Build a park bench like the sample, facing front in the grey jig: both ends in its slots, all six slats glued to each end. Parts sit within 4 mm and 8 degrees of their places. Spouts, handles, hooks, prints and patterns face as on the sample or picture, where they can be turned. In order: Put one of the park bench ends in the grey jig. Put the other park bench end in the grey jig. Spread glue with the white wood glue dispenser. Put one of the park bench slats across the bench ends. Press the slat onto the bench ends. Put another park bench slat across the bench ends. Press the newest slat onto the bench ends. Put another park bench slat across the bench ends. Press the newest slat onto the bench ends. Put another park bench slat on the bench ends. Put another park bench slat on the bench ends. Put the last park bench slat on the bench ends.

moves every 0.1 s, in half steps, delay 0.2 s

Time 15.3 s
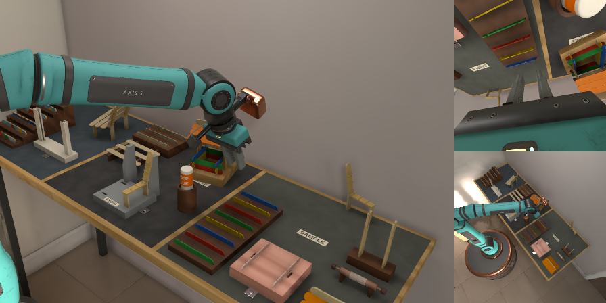C529 R516653506529592525428504569026

R617520479516504482500
R619520480516506482500
R617520479516506482500
R617520479516506482500
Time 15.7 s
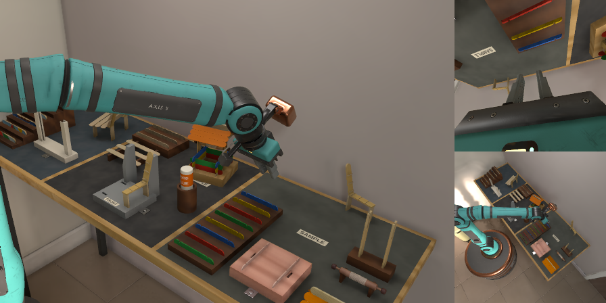C529 R537657503539586533430504571026

R617518479518504483500
R617518479518504483500
R617518479517504485500
R615518478515506484500
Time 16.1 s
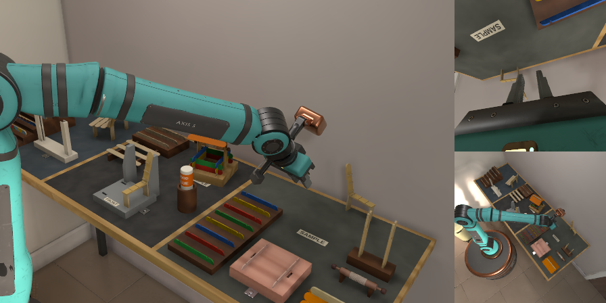C529 R558660499548578540433503574026

R615516478515504484500
R613520479518504483500
R609524481517504485500
R585532490513504487500
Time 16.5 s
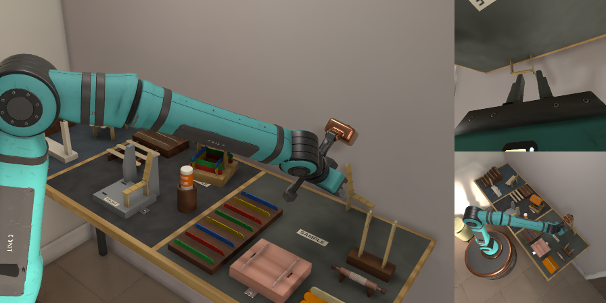C529 R579664496555569546435501576026

R556536497
R525526502
R508512503
hold
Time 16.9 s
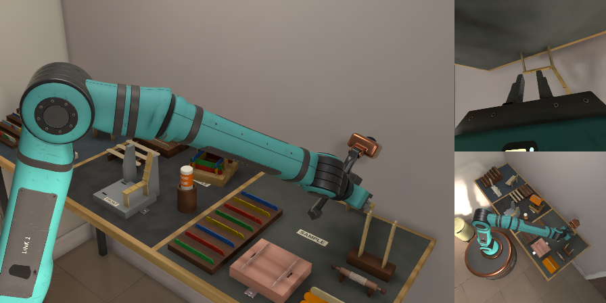C529 R593670494560562550436500577026

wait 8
R497496501
hold
hold
R494512498
R493528496
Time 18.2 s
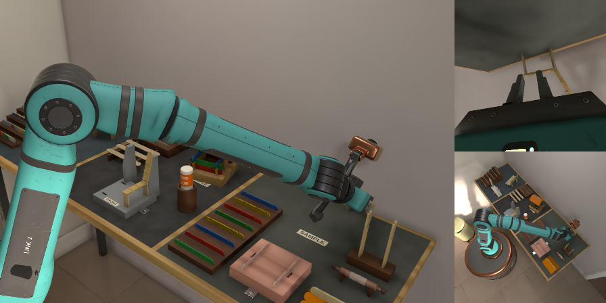C529 R594671495561562550436500577026

R503538499
R517536503
R530528509
R533520511
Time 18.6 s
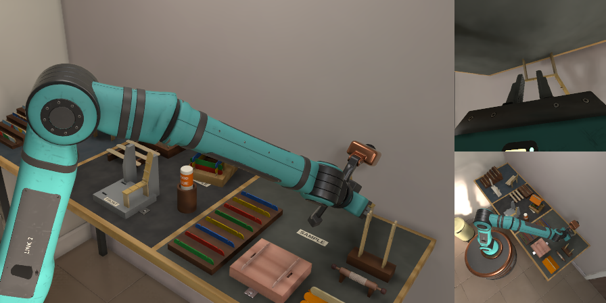C529 R594675494561562550436500577026

R530512512
R524508510
R513500506501500498500
hold
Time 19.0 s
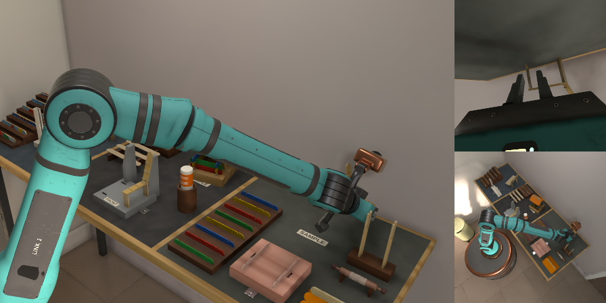C529 R600680496560562550436500577026

hold
hold
hold
R497498501500500500474
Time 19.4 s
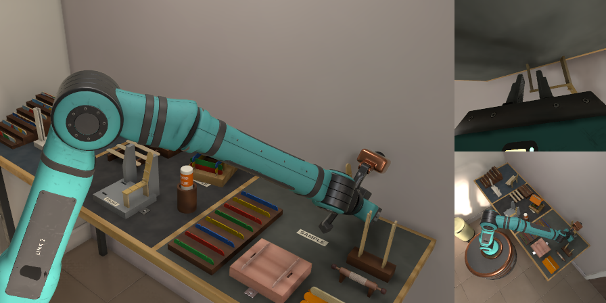C529 R601681497561561550436500577026

hold
hold
hold
hold
hold
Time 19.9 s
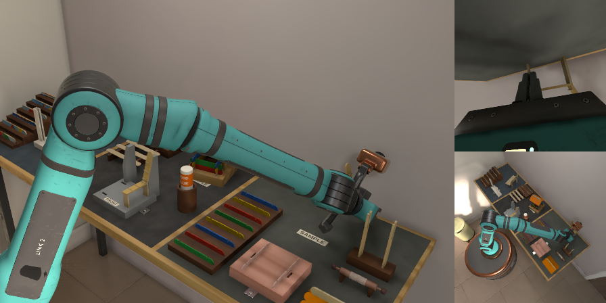C529 R601681497561561550436500577003

R491476506
R479454511
R456436506501504503500
R433438493500508504500
R407454482499512509500
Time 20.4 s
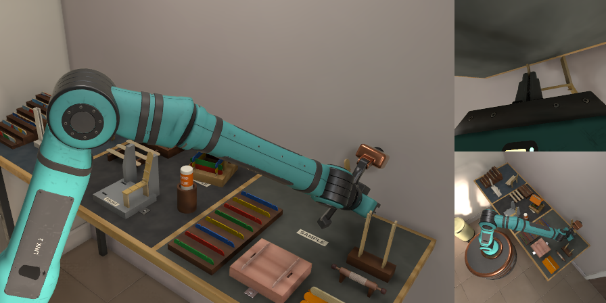C529 R600677498561562550436500577003

R389472473496514510500
R380486469498516511500
R377490467496518510500
R378490465498520511500
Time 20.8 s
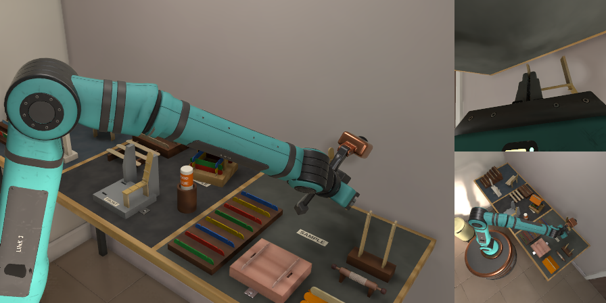C529 R584670495561565545442498582003

R378490465496520510500
R378492465496518510500
R377492467496518510500
R377492467496518510500
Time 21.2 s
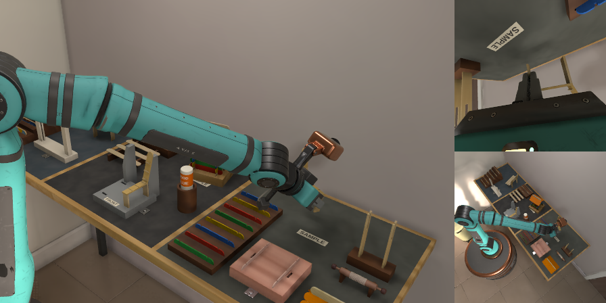C529 R562668488562569537452496588003

R378490465497520508500
R378490465497520508500
R379490466497520508500
R379490466497520508500
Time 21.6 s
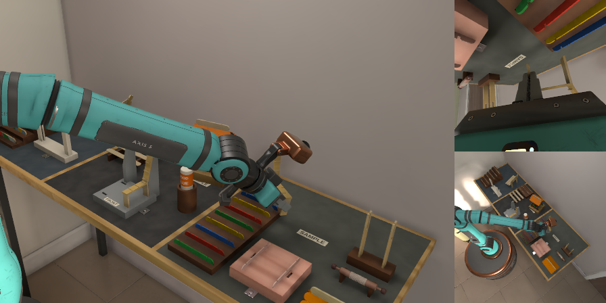C529 R541667482563572529463495593003

R379490466498520506500
R377490467498520506500
R377490470497520505500
R377490474497522505500
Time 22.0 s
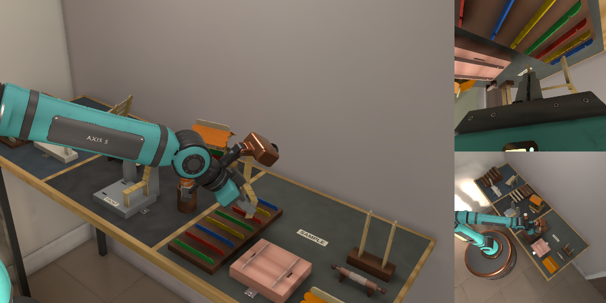C529 R520666476563575520475495597003

R380490481497522505500
R379488490497524505500
R382488499498526503500
R386488508498526503500
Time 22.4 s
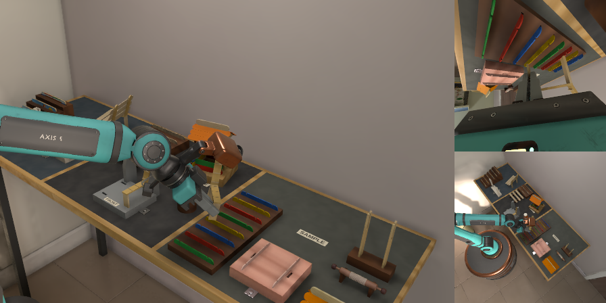C529 R498664471563577510488497599003

R393488515498526503500
R402488524498526503500
R411490529497524501500
R417490535497524501500
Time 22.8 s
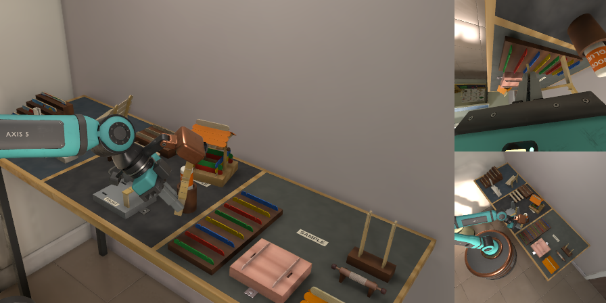C529 R478662473563578499504498600003

R419490541497524501500
R423488546497524501500
R425490552497524501500
R424490556497526498500
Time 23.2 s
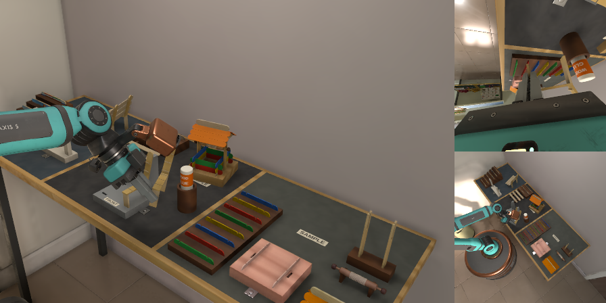C529 R463660478563577488519499598003

R422490564497526498500
R418488569497528498500
R415486571495528497500
R412486572496530495500
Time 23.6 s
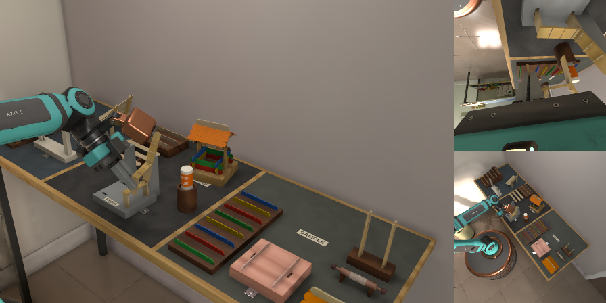C529 R450658488562575477534500594003

R410492571494530494500
R410504571495530492500
R419528565494526494500
R431560553494522494500
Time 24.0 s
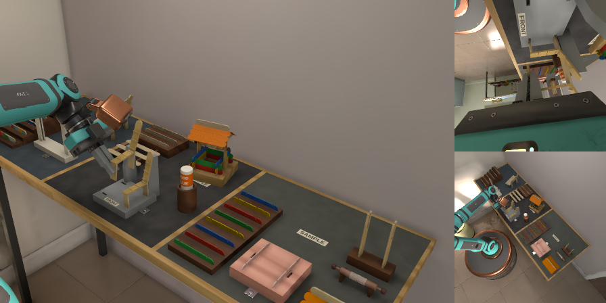C529 R435656500560572465550500586003

R454582539497516498500
R477584526498508499500
R496564514
hold
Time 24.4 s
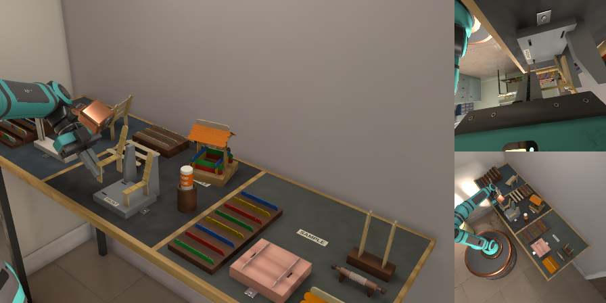C529 R424667509559568456561500579003

hold
hold
hold
hold
hold
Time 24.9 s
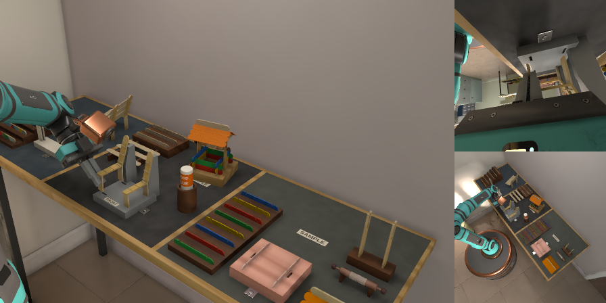C529 R424673510558568456561500579003

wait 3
R501500498
hold
hold
R499498497
hold
hold
R503506502
R507514507
R506514506
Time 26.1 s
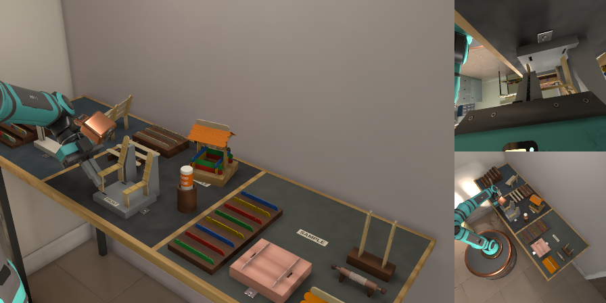C529 R424673510558568456561500579003

R503506502
R499500497502500501500
R499498497
hold
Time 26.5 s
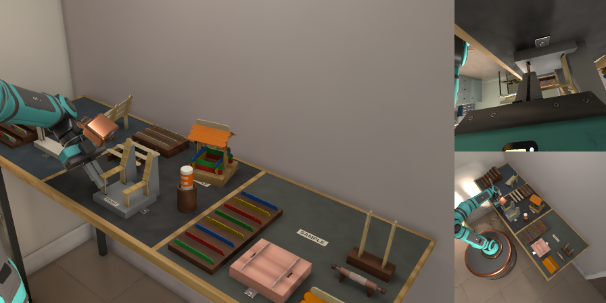C529 R425675511558568455561500579003

hold
R500500500
R500504500
R502504501
R502504501498500499500
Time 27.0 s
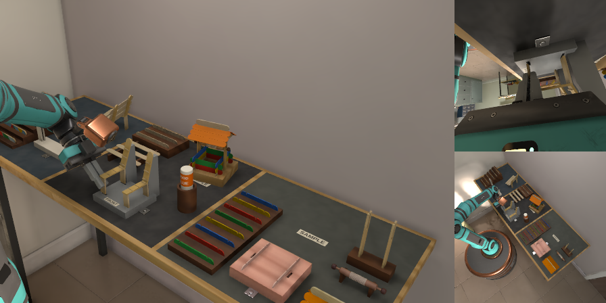C529 R425675511558569456561500579003

R501502498495500497500
R499502497493500493500
R498504499494500491500
R497506498494500491500
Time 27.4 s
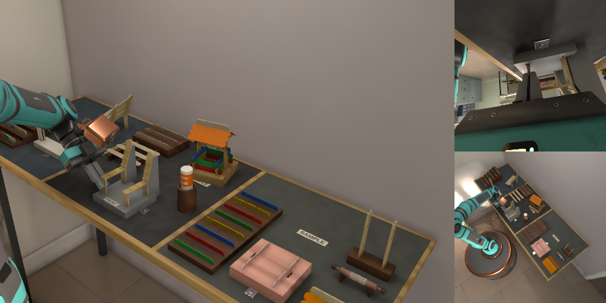C529 R426676511558567455561501579003

R497508498495500492500
R498510499
hold
R499504497
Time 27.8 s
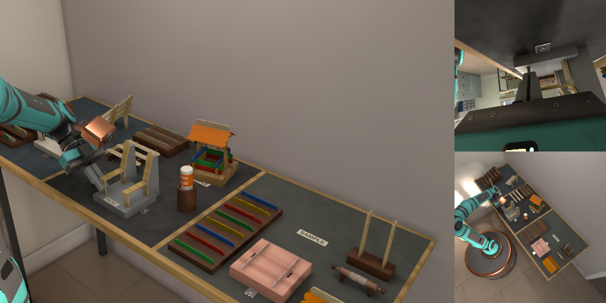C529 R425678511562562453561500579003

hold
hold
R499498497
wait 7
R499498497500500500517
hold
hold
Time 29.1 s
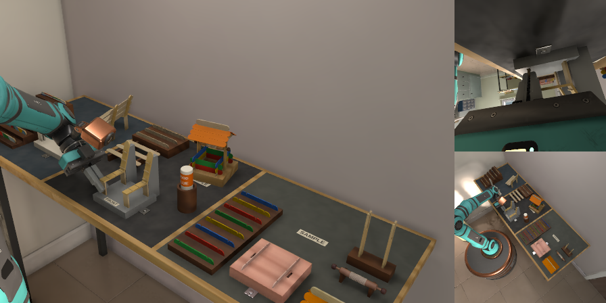C529 R425679512562562452561500579003

hold
hold
hold
hold
